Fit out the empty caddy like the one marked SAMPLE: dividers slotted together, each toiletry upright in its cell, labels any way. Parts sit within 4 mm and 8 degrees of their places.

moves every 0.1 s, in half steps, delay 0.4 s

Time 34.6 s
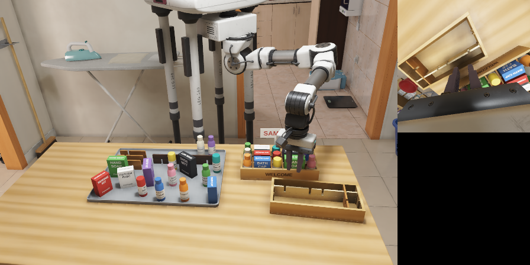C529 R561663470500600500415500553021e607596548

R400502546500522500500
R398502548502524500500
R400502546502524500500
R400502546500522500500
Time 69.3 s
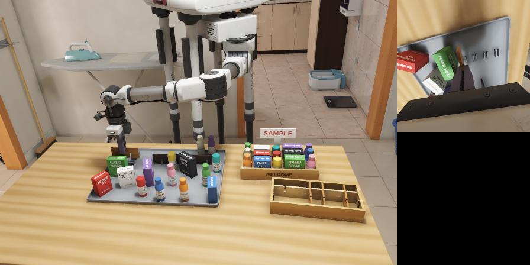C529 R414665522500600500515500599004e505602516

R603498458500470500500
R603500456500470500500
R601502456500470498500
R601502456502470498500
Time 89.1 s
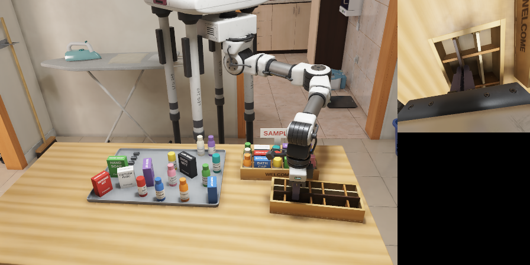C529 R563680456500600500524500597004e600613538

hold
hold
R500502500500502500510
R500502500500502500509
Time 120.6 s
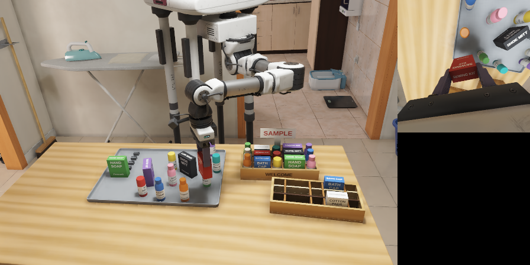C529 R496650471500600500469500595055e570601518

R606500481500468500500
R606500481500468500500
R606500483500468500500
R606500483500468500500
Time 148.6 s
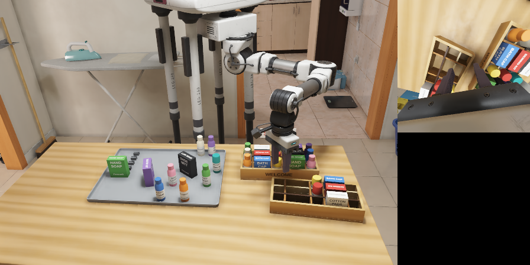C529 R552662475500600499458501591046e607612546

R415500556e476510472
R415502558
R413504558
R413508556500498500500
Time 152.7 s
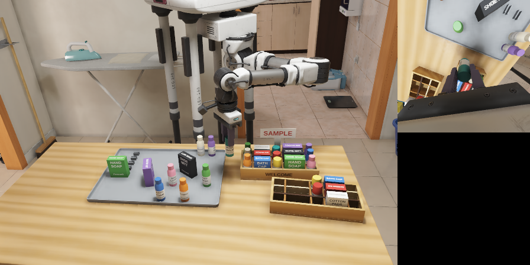C529 R516651497500600500456499590029e596604534

R580502435498502498500
R582500433
R582500433
R580502435
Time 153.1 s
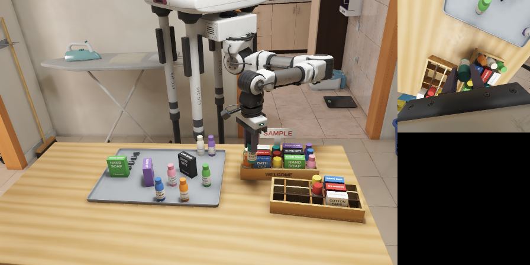C529 R534650482499600501457499590029e602603540

R580502435
R580502433498502500500
R580506435
R576510438
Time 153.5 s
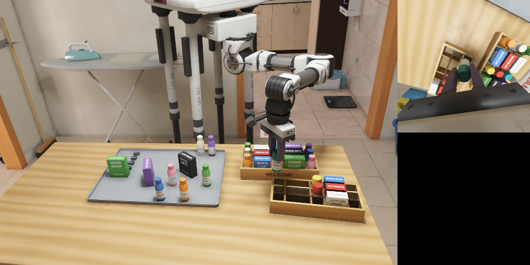C529 R552650468499600501458499591029e603603541

R556512451
R535514469
R519510482
R507506491
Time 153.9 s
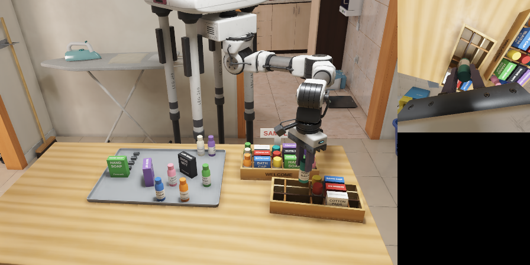C529 R569651453499600500459499591029e600603538

R503502496
hold
R500500500
hold
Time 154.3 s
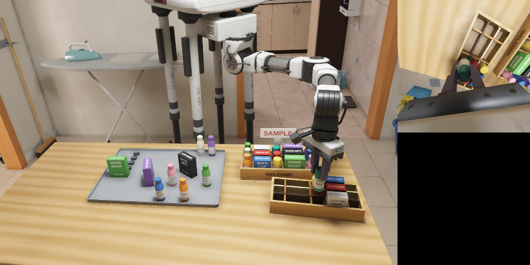C529 R577653447499600500459500591029e597603535

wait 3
R500522500500502498500
R500542500
R500552500
R500550500e504532501
R500546500
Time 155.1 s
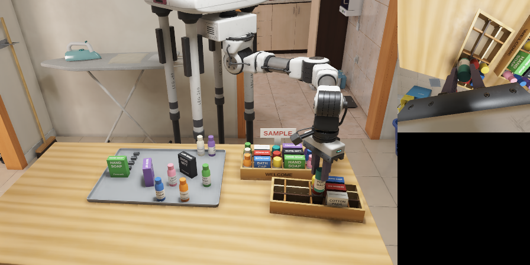C529 R577654447499600500459500591029e597604535

R500540500
R500538500
R500536500
R500530500
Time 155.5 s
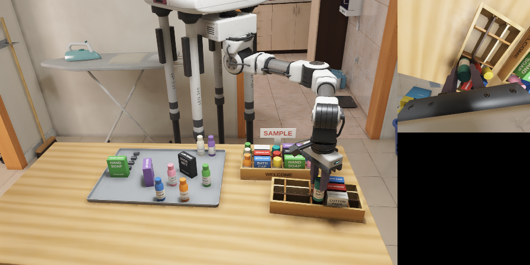C529 R577664447500600500460500592029e597609535

R500520500
R500510500
hold
hold
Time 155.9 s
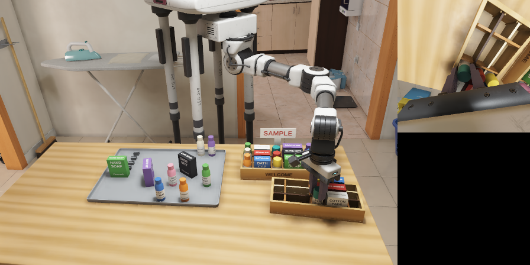C529 R577673447500600500460500591029e597614535

R500500500500500500510
R500500500500500500506
hold
hold
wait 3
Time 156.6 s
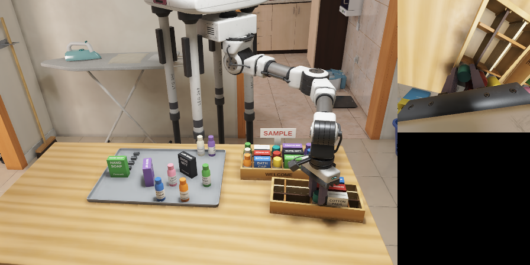C529 R577675447500600500460500591029e597615535

hold
R500472500
R493446503
R463442515500504500500
R428456526500508500511
R408470533500508500500
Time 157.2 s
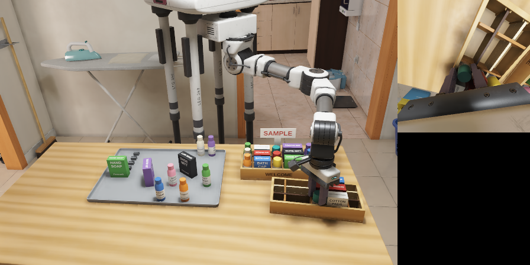C529 R577675447500600500460500591035e597615535

R402484536500508500500
R400494538502510502500
R400498538502510502500e488506486
R400500538500508500500e484508482
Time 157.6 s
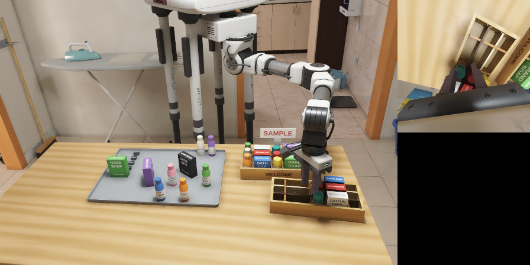C529 R569665450500600500462501593035e598610535

R399500540500508500500
R399500540502510500500
R400500538502510500500
R398498536500508502500
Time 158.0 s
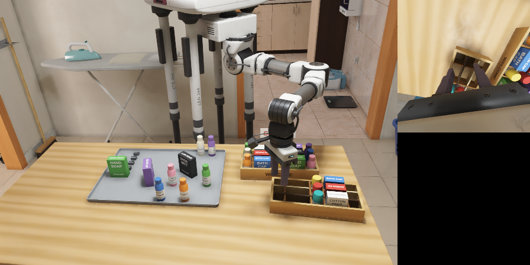C529 R547662458500600500469500595046e596609534

R398498538500508502500
R400498538500510500500
R400500538500510500500
R400500538502510502500
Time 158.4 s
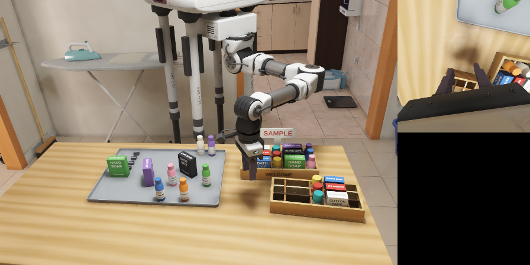C529 R525662467501600500475500597046e590609529

R399500540502510502500e442504469
R400500538500508500500e434504468
R400500538500508500500e430502470
R400498538500510500500e425500473
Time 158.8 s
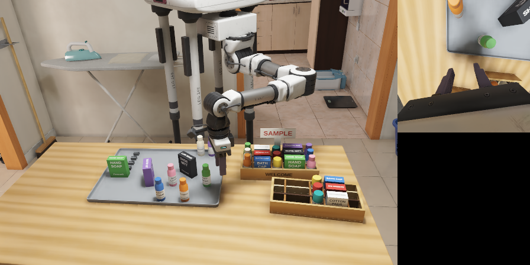C529 R503662475501600499482501598046e580608522

R400498538500510500500
R400500538500510502500
R400500538500510502500
R400498538500508500500
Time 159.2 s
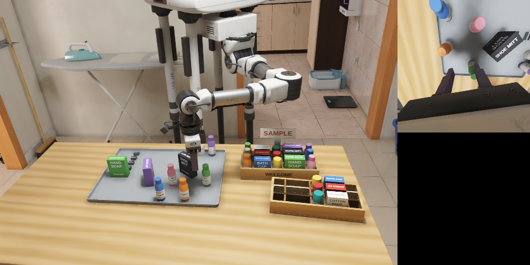C529 R481662484500600500489500599046e565609516

R399498540500508500500
R400500538500510502500
R400500538500510502500
R402500538500510500500
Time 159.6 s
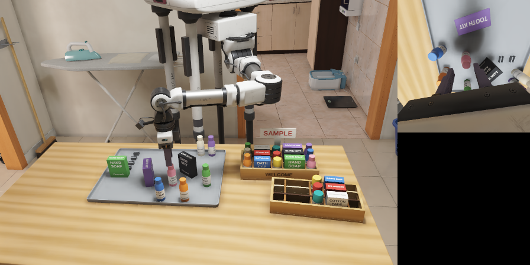C529 R459662493500600500496500600046e547608511

R400500538500508500500
R400504538500508502500
R406508537498510502500
R429512528
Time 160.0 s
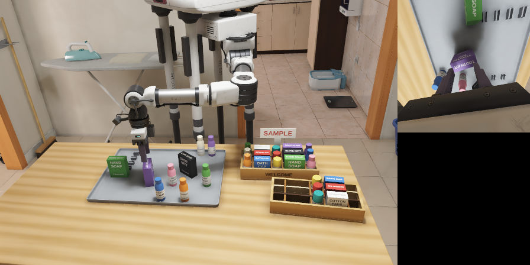C529 R437661501500600500503500600046e527607511

R453512517500504502500
R475510508
R489506505500502500500
R496502501
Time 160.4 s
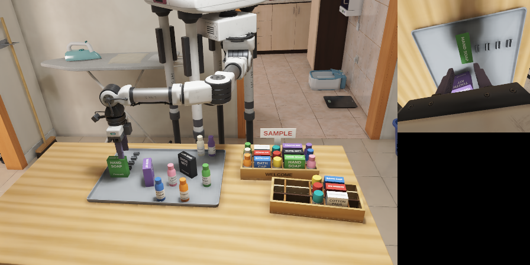C529 R416663510500600500510500599046e506607515

hold
hold
R500500500
hold
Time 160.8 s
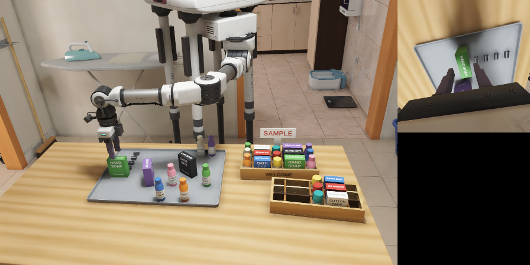C529 R409665513500600500512500599046e499608518

hold
R502522500500498500500
R504542499
R502544498
R500532500e502522500
R500518502e502514500
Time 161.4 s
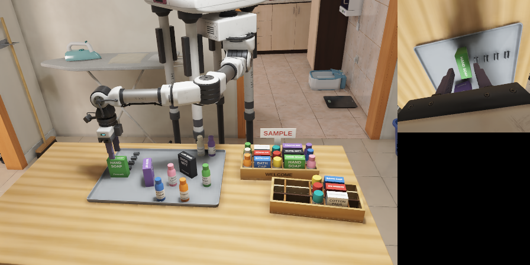C529 R409665513500600500512500599046e499608518

Re502508500
hold
R500500500500500500474
hold
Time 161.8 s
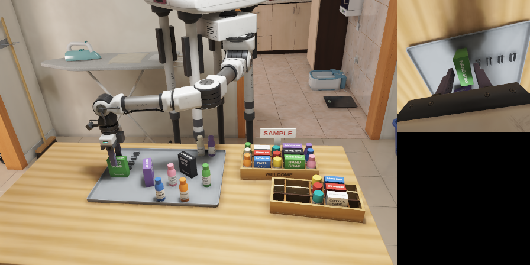C529 R409673512500600500511500599046e499612518

hold
hold
hold
hold
hold
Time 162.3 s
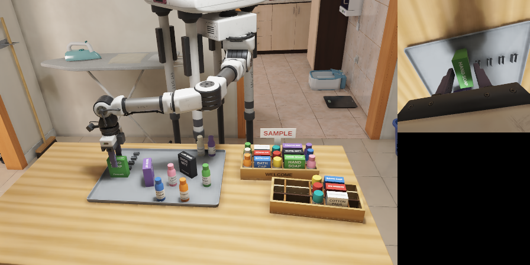C529 R409674513500600500511500599046e499614518

hold
R500470500
R502440498
R517418494
R538410491
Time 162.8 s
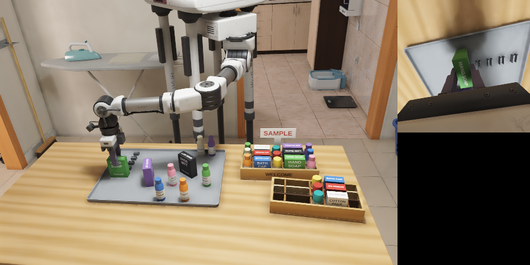C529 R409674513500600500511500599029e499614518

R563420483
R584440480500502500500
R596462476
R603476472502502498500
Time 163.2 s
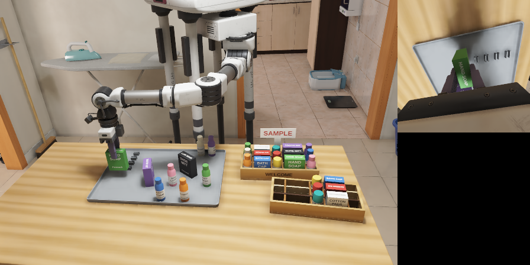C529 R410663512500600500512500599029e501608517

R607488473502502498500
R607494471500504498500
R607498471
R607498473e600510506
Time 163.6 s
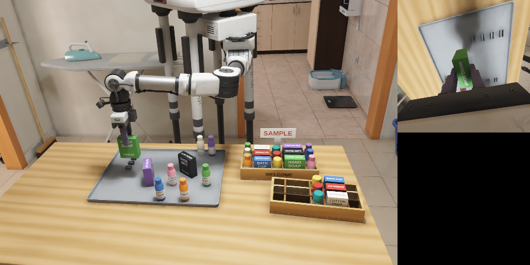C529 R427649508499600499513501599029e517601513

R607498473502502500500e600514510
R607498471502504500500e597514516
R607498473e596498524
R607500473500502498500e592478532
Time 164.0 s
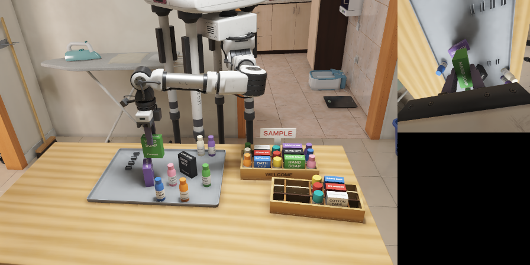C529 R450647501500600500515501599029e539601511

R607496471500502498500e590470537
R607498473500502500500e581490538
R607498473500504500500
R605498471
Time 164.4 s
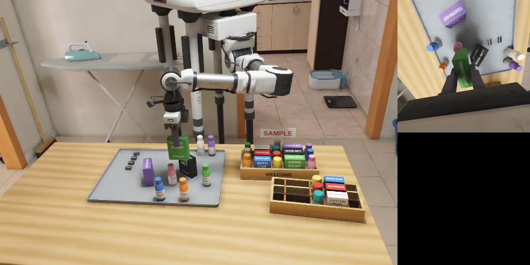C529 R474647495499600500517500599029e561603514

R605496473500502498500
R607496473
R607496473500502498500
R607498471500502500500
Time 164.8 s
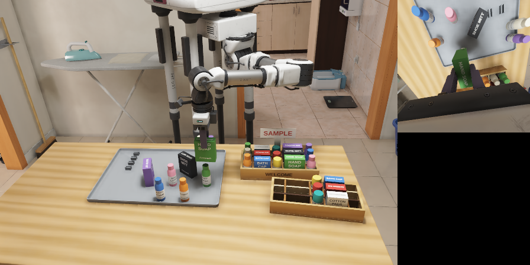C529 R497646489499600500519500598029e580600523

R607498471500502500500
R605498473500502498500
R605498475500504498500e536492542
R607500473e532480541
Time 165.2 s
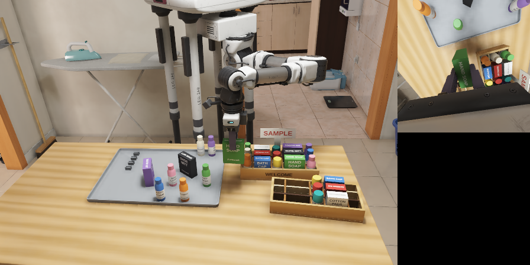C529 R520645483500600500520500598029e594601533

R607502473e527486536
R601504474498502500500e520496527
R576510481
R550512487
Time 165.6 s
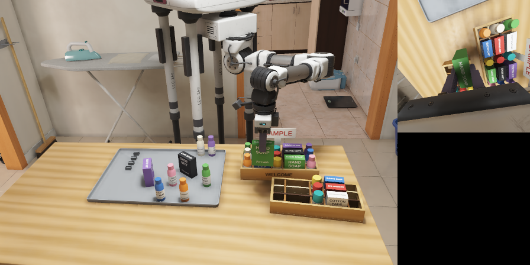C529 R543645477500600501523500597029e604601542

R527510492
R513504496
R504502499
hold
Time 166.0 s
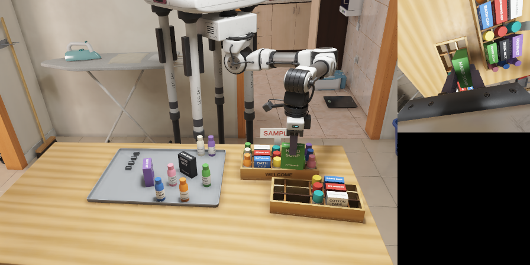C529 R564646471499600500524500597029e609600549

hold
hold
hold
hold
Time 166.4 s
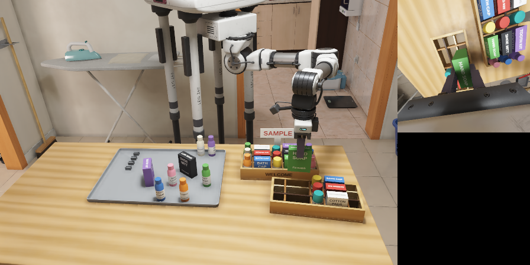C529 R568648470500600500524500597029e609600550

hold
R500524500500502500500
R500548500
R500562498
R500562500
R500554500
R500546500
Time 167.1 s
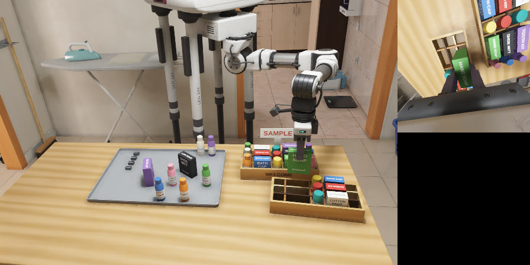C529 R568652470500600500524500597029e609601550

R500542500
R500540500
R500532500
R500524500
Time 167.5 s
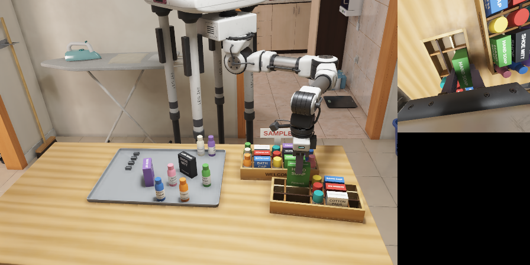C529 R568664470500600500525500597029e610608550

hold
hold
R500502500
hold
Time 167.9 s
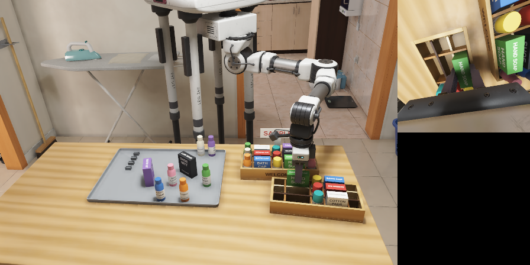C529 R568672470500600500525500597029e610612550

hold
R500502500500500500510
R500502500500500500506
hold
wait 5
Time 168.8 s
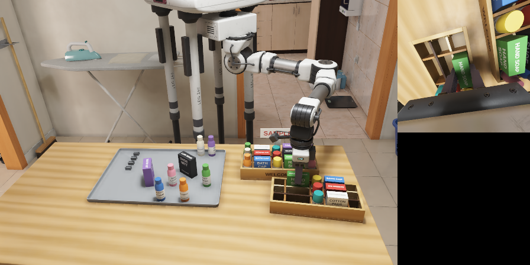C529 R568673470499600500524500597029e610613550

R500472500
R494448501500502500500
R462444509500510500500
R425456517500520500511
R404472521500526500500
